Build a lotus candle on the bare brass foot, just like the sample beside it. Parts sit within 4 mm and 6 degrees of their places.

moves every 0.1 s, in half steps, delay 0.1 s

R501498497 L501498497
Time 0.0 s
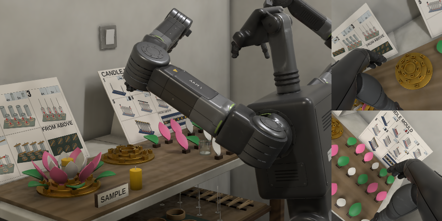C511 R570550725500600500411500546096t515488623i521606624m504606625r487607622l472604602e653549709 L485568669500600500589500454096t515512623i521394624m504394625r487393622l472396602e485542584

L498498489
L492498478500498500500
L483500461500496500500
L475500442500494500500
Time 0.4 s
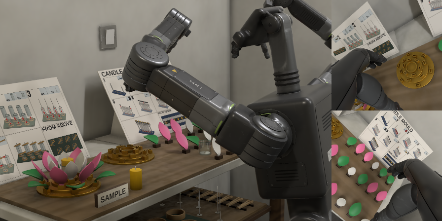C511 R570550725500600500411500546096t515488623i521606624m504606625r487607622l472604602e653549709 L484568667500600500589500455096t515512623i521394624m504394625r487393622l472396602e485542583

L465500422500492500500
L459502405500490500500
L457502396500488500500e478510408
L459502392500488500500e486508405
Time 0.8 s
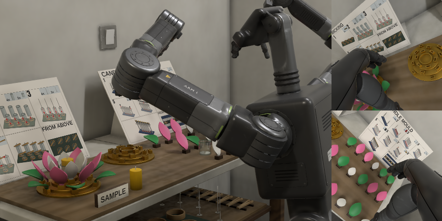C511 R570550725500600500411500546096t515488623i521606624m504606625r487607622l472604602e653549709 L476568650500600500592500460096t515512623i521394624m504394625r487393622l472396602e480544570

L464502391500488500500e497500397
L471506391499488498500e504500397
L477506389499488498500e508506399
L482508389500488500500
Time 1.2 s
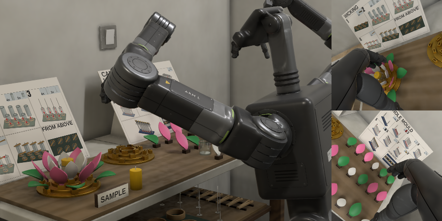C511 R570549725500600500411500546096t515488623i521606624m504606625r487607622l472604602e653549709 L469570628500600500595500469096t515512623i521394624m504394625r487393622l472396602e478545548

L485510387500488500500
L488510387499488498500
L493512388497488499500
L500512388498488501500
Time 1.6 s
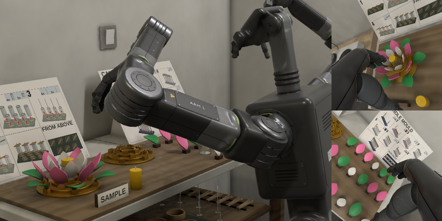C511 R570550725500600500411500546096t515488623i521606624m504606625r487607622l472604602e653549709 L466572605500600501597500477096t515512623i521394624m504394625r487393622l472396602e480551528

L508514388500488500500e540534410
L513514389499488498500
L517516391499490498500
L519518390499490498500
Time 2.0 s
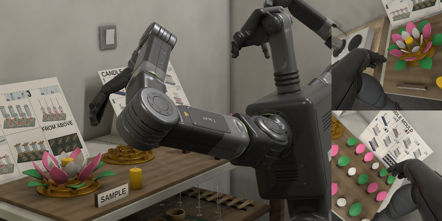C511 R570549724500600500411500546096t515488623i521606624m504606625r487607622l472604602e653549709 L468575582500600501599500485096t515512623i521394624m504394625r487393622l472396602e488558509

L523520392500488500500
L529520395497488499500
L526516419497490499500
L518510451
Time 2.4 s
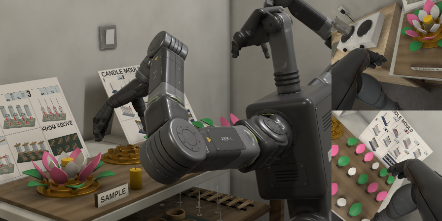C511 R570549724500600500411500546096t515488623i521606624m504606625r487607622l472604602e653549709 L474579561500600500600500493096t515512623i521394624m504394625r487393622l472396602e500570493

L510506476499498498500
L507504485500498500500
L506504484500498500500
L506502484500498500500
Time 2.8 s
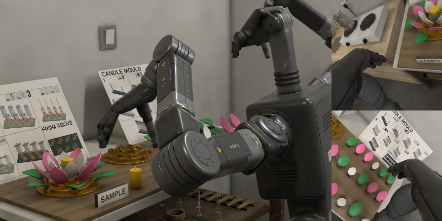C511 R570549724500600500411500546096t515488623i521606624m504606625r487607622l472604602e653549709 L476581555500600500600500495096t515512623i521394624m504394625r487393622l472396602e505575488

L506502484
L507504483500498500500
L507504483
L506504484499498498500
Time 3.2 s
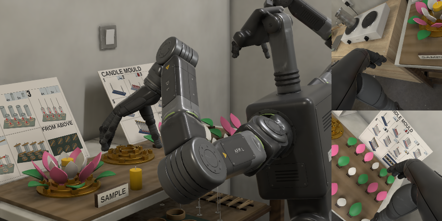C511 R570549724500600500411500546096t515488623i521606624m504606625r487607622l472604602e653549709 L478582551500600500600500497096t515512623i521394624m504394625r487393622l472396602e508578486

L506504484499498498500
L513508469500496500500e530520484
Re500498500 L525514441500492500500e582522460
L535518425500490500500e621518450
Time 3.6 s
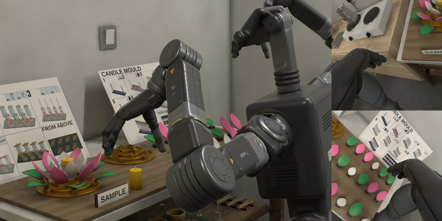C511 R570549724500600500411500546096t515488623i521606624m504606625r487607622l472604602e653549709 L480583546500600500600500499096t515512623i521394624m504394625r487393622l472396602e512581484

L538518418497490499500e649508448
L534508430497492502500e635498463
L518502466498496501500e570496486
hold
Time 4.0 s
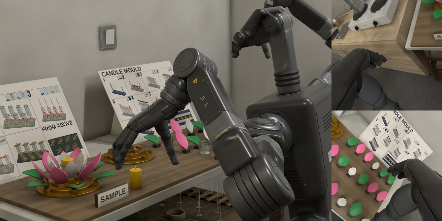C511 R571549724500600500411500546096t515488623i521606624m504606625r487607622l472604602e653549709 L487586532500600500600500504096t515512623i521394624m504394625r487393622l472396602e536583475

hold
hold
hold
hold
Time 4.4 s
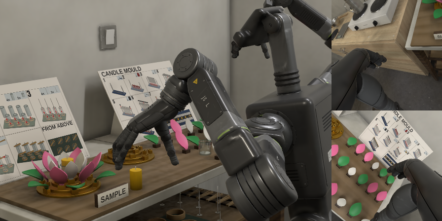C511 R570549724500600500411500546096t515488623i521606624m504606625r487607622l472604602e653549709 L486586533500600500600500504096t515512623i521394624m504394625r487393622l472396602e537583475

L500498500
hold
hold
hold
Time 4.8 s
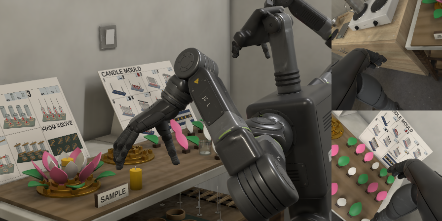C511 R570549724500600500411500546096t515488623i521606624m504606625r487607622l472604602e653549709 L487586533500600500600500504096t515512623i521394624m504394625r487393622l472396602e537583475

hold
R498498501 L498498501
R500490500e501496502 L500490500e515482497
R502478499e502486503 L500478500e533456494
R502464499501500502500e505470504 L502464499e542436490
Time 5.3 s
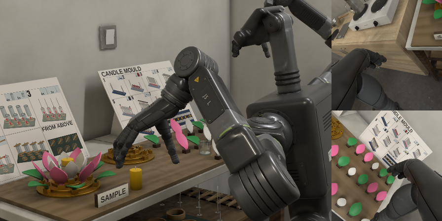C511 R570548724500600500411500546096t515488623i521606624m504606625r487607622l472604602e653549709 L487585532500600500600500504096t515512623i521394624m504394625r487393622l472396602e538582475

R502454499e506456501 L502454499501500502500e538424491
R500444500e504444499 L500444500e532420493
R498448501e503444498 L498450501e523424494
R495452503e505446497 L497452502e518430495
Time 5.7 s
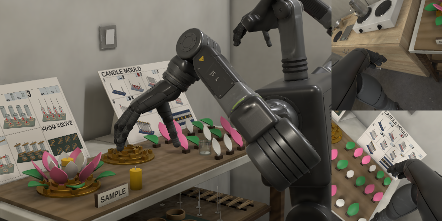C511 R572538724499600500411499546096t515488623i521606624m504606625r487607622l472604602e654540709 L487575532499600501600501504096t515512623i521394624m504394625r487393622l472396602e545567473

R495458503e506452498 L497456502e517436496
R497456502e506452498 L496456501e514438495
R497458502e506452498 L496458501e514438495
R496456501e504452499 L498456501e515436497
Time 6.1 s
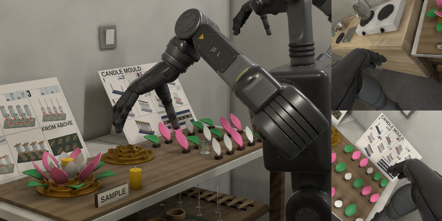C511 R571529724499600501411499546096t515488623i521606624m504606625r487607622l472604602e655529708 L487566532499600500600501504096t515512623i521394624m504394625r487393622l472396602e548554472

R496458501e504454499 L497458502e515436497
R497458502e504452499 L497456502e513436498
R495458503e504452499 L497456502499500498500e513434498
R494458502e501454502 L497458502e516432499
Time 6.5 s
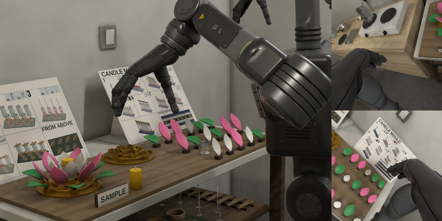C511 R571520724499600500411499546096t515488623i521606624m504606625r487607622l472604602e655519708 L487557532499600500600501504096t515512623i521394624m504394625r487393622l472396602e550540472

R494468502499500498500e501462504 L497468502e522434500
R495480503e502476506 L496480501e524448500
Le518470502
L497498502
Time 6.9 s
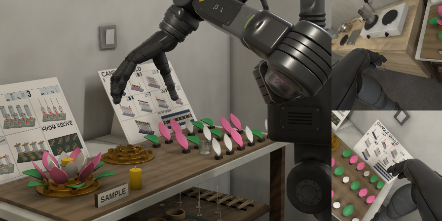C511 R570514724500600500411500546096t515488623i521606624m504606625r487607622l472604602e655510709 L487551532500600500600500504096t515512623i521394624m504394625r487393622l472396602e553527472

hold
hold
R497498499
hold
hold
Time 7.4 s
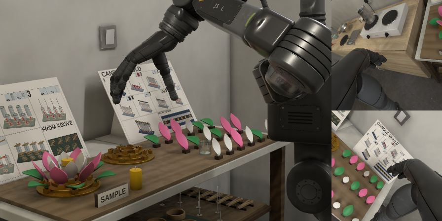C511 R570514724500600500411500546096t515488623i521606624m504606625r487607622l472604602e655510709 L487551533500600500600500504096t515512623i521394624m504394625r487393622l472396602e554526472

Ri501500500m501500500r500484501l500495502
Ri502500500r500456492l502471507
Ri502500500m502500500r502439465l506443491
Rr503454448l507443463
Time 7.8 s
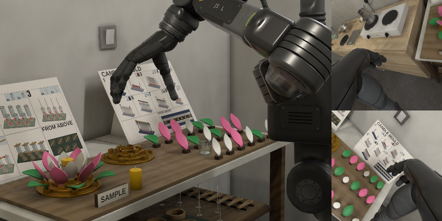C511 R570514724500600500411500546096t515488623i523605624m505606625r487572618l473583609e655510709 L487551533500600500600500504096t515512623i521394624m504394625r487393622l472396602e554526472

Rl504469455
Rr501497482l500494469
Rl500500490
Rr500501496l501501496
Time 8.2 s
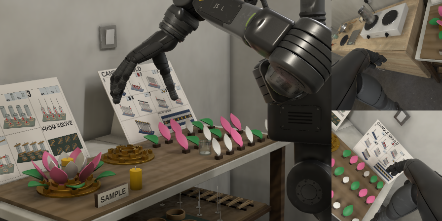C511 R570514724500600500411500546096t515488623i523606624m506606625r490539570l478539563e655510709 L487551533500600500600500504096t515512623i521394624m504394625r487393622l472396602e554526472

R498500501
R499504506r500500498l501500498
R500512510498498501500r500500499l500500499
R497520514496494501500e506518505
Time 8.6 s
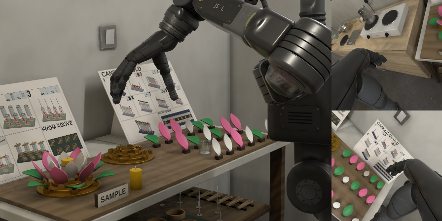C511 R571515725500600500411500546096t515488623i523606624m506606625r490540567l479539560e656511709 L487551532500600500600500504096t515512623i521394624m504394625r487393622l472396602e554526472

R498530518496492501500e507522507
R498538521496492501500e508530509
R495546521494490502500e506540515
R490556521491486501500e504544517
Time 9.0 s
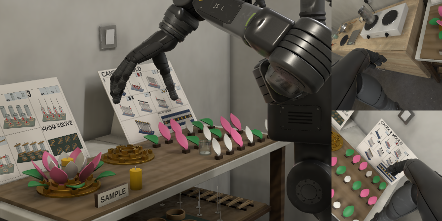C511 R571522728499600496409500541096t515488623i523606624m506606625r490540566l479539559e657516711 L487551533500600500600500504096t515512623i521394624m504394625r487393622l472396602e554526472

R485562517492482503500e501548519
R479568515492478503500e498554521
R472572509492476503500e491554523
R464578501492474503500e487556524
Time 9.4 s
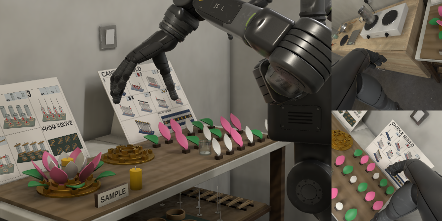C511 R568535731498600490404501528096t515488623i523606624m506606625r490540566l479539559e657525715 L487551533500600500600500504096t515512623i521394624m504394625r487393622l472396602e554526472

R455580492493470505500e478554525
R449580482493466505500e472554527
R442578472495464503500e465548527
R436576464498462504500e460540527
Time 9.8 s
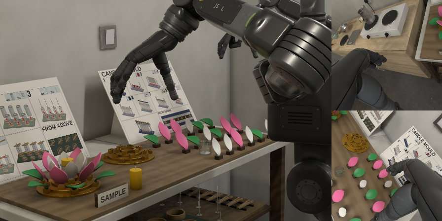C511 R559552729498599485400499506096t515488623i523606624m506606625r490540566l479539559e652537720 L487551533500600500600500504096t515512623i521394624m504394625r487393622l472396602e554526472

R435574455501460504500
R434568446502458506500e451534524 Le503500501
R436564439502458506500e448528524
R439556436503458505500e443516523
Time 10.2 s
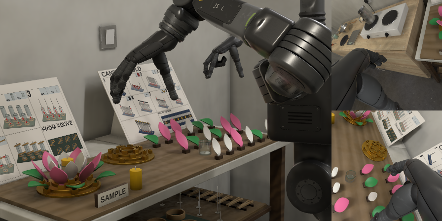C511 R546567719499599485403496477096t515488623i523606624m506606625r490540566l479539559e642546726 L487551533500600500600500504096t515512623i521394624m504394625r487393622l472396602e554526472

R443556432505458504500e440512519
R450548435508460504500e445504516
R457546437508462504500e446498513
R465540442509466503500e454496510
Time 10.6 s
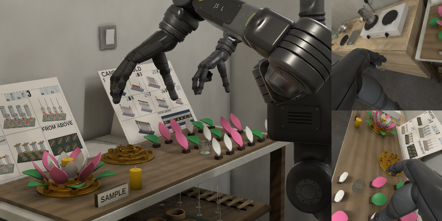C511 R535578705500599489414495450096t515488623i523606624m506606625r490540566l479539559e630548730 L486551533500600500600500504096t515512623i521394624m504394625r487393622l472396602e554526472

R470536446509468503500e452494509
R477530453508472502500e456490506
R483526461507476503500e466490504
R486522469507478503500e471490503
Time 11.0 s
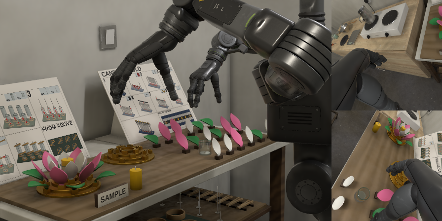C511 R529585695501600496427498432096t515488623i523606624m506606625r490540566l479539559e620547732 L486551532500600500600500504096t515512623i521394624m504394625r487393622l472396602e554526472

R490518475506482501500e474490501
R493514483504488499500e481492501
R495508489503492501500e488492501
hold
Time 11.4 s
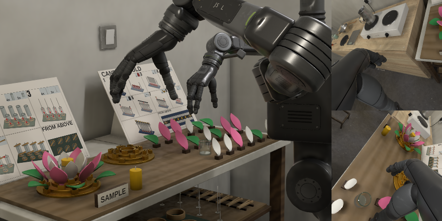C511 R528588690500600499435500424096t515488623i523606624m506606625r490540566l479539559e615545732 L486551533500600500600500504096t515512623i521394624m504394625r487393622l472396602e555526472

hold
R498498501500500500500
hold
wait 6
R499510503t500504501i500493501m500496500
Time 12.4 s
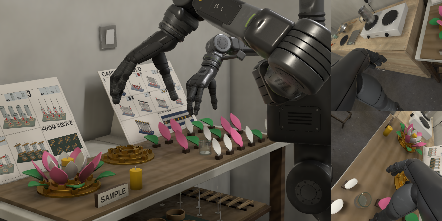C511 R528589690500600500436500423096t515488623i523606624m506606625r490540566l479539559e614545732 L486551533500600500600500504096t515512623i521394624m504394625r487393622l472396602e554527472

R499524503t500510501i500487501m500490500
R497544502t500511501i500486501m500488500
R497558502t500513500i501489500m500488500
R498566501t500512500i501491500m500488500
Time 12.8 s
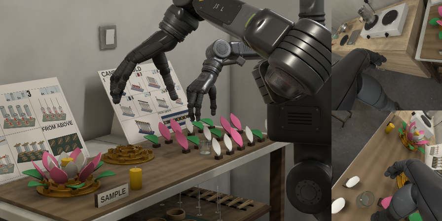C511 R527595690500600500436500423079t515499624i523591626m506595625r490540566l479539559e614546732 L487551532500600500600500504096t515512623i521394624m504394625r487393622l472396602e554527472

R499566503t500505500i500496500m500490500
R499554503t500505500i500497500m500495500
R498536501t500504500m500499500
R498518501t500514499i499494499m500496499r500501498l500500498
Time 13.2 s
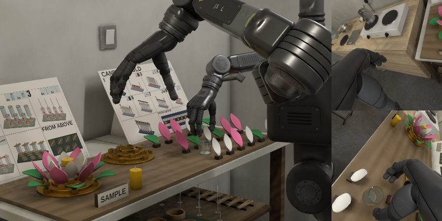C511 R527608690500600500436500423061t515508624i524584626m506584625r490540566l479539559e614550732 L486551533500600500600500504096t515512623i521394624m504394625r487393622l472396602e554527472

Rt500501500i500499500m500499500r500501500l501500500
Rt500498500l500500501
Rr500500501
hold
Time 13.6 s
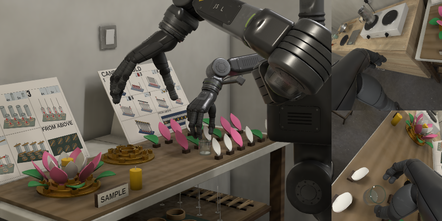C511 R527609690500600500436500423056t515512624i524583626m506583625r490541566l479539560e614551732 L486551532500600500600500504096t515512623i521394624m504394625r487393622l472396602e554527472

R500500500
R500504500
R500512500
R500518500
R500522500
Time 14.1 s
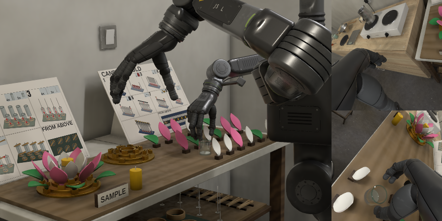C511 R528611690500600500436500423057t515511624i524583626m506583625r490541566l478539560e614551732 L486551532500600500600500504096t515512623i521394624m504394625r487393622l472396602e554527472

R498526501
R498526501e497504499
R498520501e497502499
R498514501e497500499
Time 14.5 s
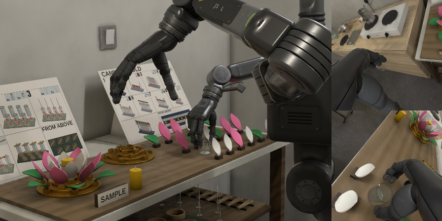C511 R528616690500600500436500423057t515511624i524583626m506583625r490541566l478539560e613553732 L486551533500600500600500504096t515512623i521394624m504394625r487393622l472396602e554526472

hold
hold
hold
Rt500506500i500495500m500495500
hold
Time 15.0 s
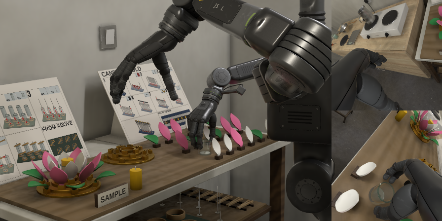C511 R528617690500600500436500423057t515511624i524583626m506583625r490541566l478539560e613553732 L486551533500600500600500504096t515512623i521394624m504394625r487393622l472396602e555526472

Ri500495500m500495500
Rt500504500i500495500m500495500
Rt500504500i500494500m500495500
Ri500494500m500495500
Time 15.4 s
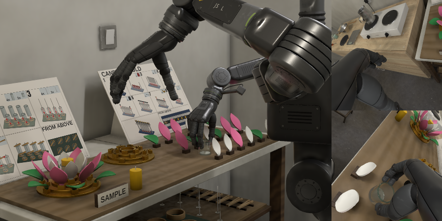C511 R528617690500600500436500423043t515517624i524576626m506576625r490541566l478539560e613553732 L486551533500600500600500504096t515512623i521394624m504394625r487393622l472396602e555526472

Rt500504500i500494500m500495500
Rt500504500i500497500m500495500
Rt500499500i500500499m500495500
Rt500505499i499496499m500498499r500500499l500500499
Rt500511498i499493499m500497498r500500497l501500497
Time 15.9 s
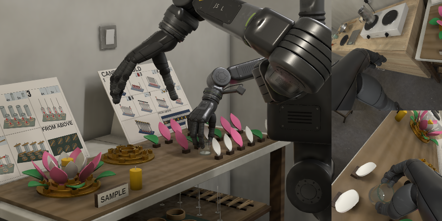C511 R528617690500600500436500423038t515518625i524571626m506571626r490541566l478539560e613553732 L486551532500600500600500504096t515512623i521394624m504394625r487393622l472396602e555526472

Rt500510499i499495500m500498499
Rt501510499i500495499m500497499r500500497l501501497
R498496501m500496499r500500497
R498492501t501511498i499494498l500500498
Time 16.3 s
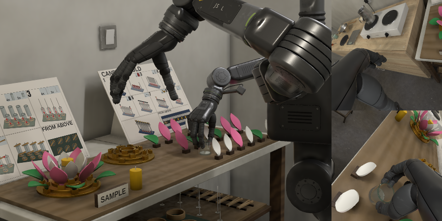C511 R528617690500600500436500423036t515520624i524570626m506571625r490541563l479540557e613553732 L486551533500600500600500504096t515512623i521394624m504394625r487393622l472396602e555526472

R498486501i499494499r500500497l500500498
R500480500l500500498
R500474500r500500497l500501498
R498462501m500495498l500501498
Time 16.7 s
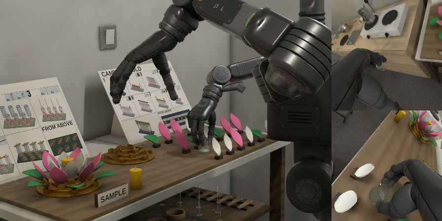C511 R528615690500600500436500423035t515520624i524571626m506571625r490541560l479540554e613552732 L486551533500600500600500504096t515512623i521394624m504394625r487393622l472396602e555526472

R498450501i499493498r499501498l500501498
R498444501
R498442501
R498444501t501512498i499494499m500496499r500501499
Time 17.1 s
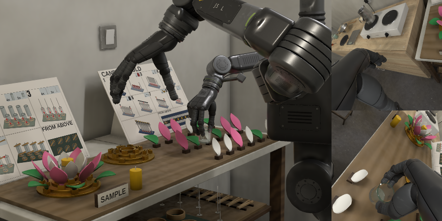C511 R528605690500600500436500423035t515520624i524570625m506570625r490541557l478541552e614550732 L486551533500600500600500504096t515512623i521394624m504394625r487393622l472396602e555526472

R498452501
R498468501
R498484501
hold
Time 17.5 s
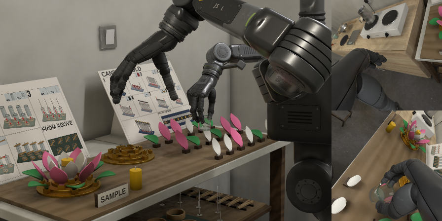C511 R528596690500600500436500423035t515520624i524570625m506571625r490542557l478541551e614547732 L486551532500600500600500504096t515512623i521394624m504394625r487393622l472396602e555526472

hold
hold
R491498501500502500500
R478498500500506500500e487492502
R456496499500512500500
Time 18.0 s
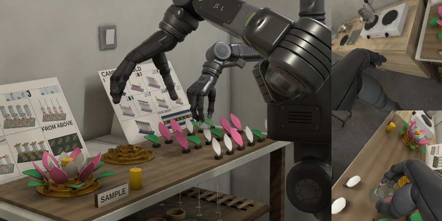C511 R527595690500600500436500423035t515520624i524570625m506571625r490542557l478541551e614547732 L486551533500600500600500504096t515512623i521394624m504394625r487393622l472396602e555526472

R437496497499518498500
R415496493499526498500
R402498495500532500500
R392498494500534500500t501513498i499492499m500495499r500501499
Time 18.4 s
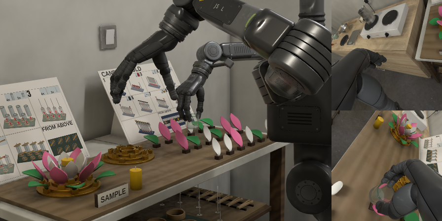C511 R515595689501600499427500432035t515520624i524570625m506571625r490542557l478541551e604546732 L487551533500600500600500504096t515512623i521394624m504394625r487393622l472396602e554527472

R391498493500534500500t502514497i499492498e411488481
R391498493500534500500e406484473
R392498494500534500500e410484468
R392500494500534500500t501514497
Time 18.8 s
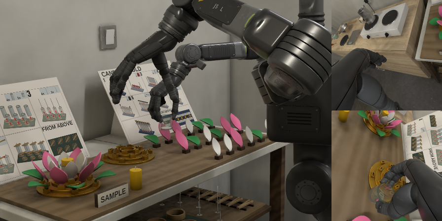C511 R493595687502600499413501451035t516520624i524570625m506571625r490543556l478541551e585544728 L486551533500600500600500504096t515512623i521394624m504394625r487393622l472396602e554526472

R395504495500534500500
R407508496500530500500
R424518496500526500500
R446528499498518501500
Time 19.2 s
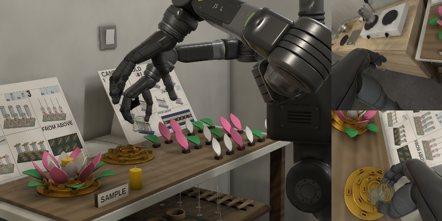C511 R472595686503600498404502472035t516520624i524570625m506571625r490543556l478541551e567543720 L486551532500600500600500504096t515512623i521394624m504394625r487393622l472396602e555526472

R467536501499512503500
R485540503e486512490
R497540502
R501532502
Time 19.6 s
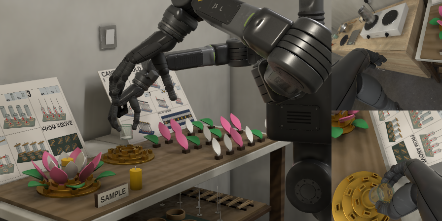C511 R463602685502600497402501482035t516520624i524570625m506571625r490543556l478541551e560546715 L486551532500600500600500504096t515512623i521394624m504394625r487393622l472396602e554526472

R501524502500500500500
hold
hold
hold
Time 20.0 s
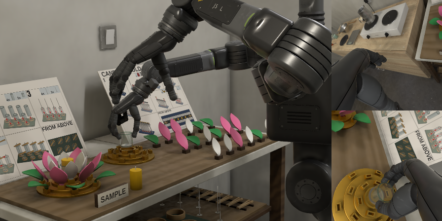C511 R463608685502600497402501482035t516520624i524570625m506571625r490543556l478541551e560548714 L486551532500600500600500504096t515512623i521394624m504394625r487393622l472396602e554526472

hold
hold
R504498502
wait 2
Rt500513497
hold
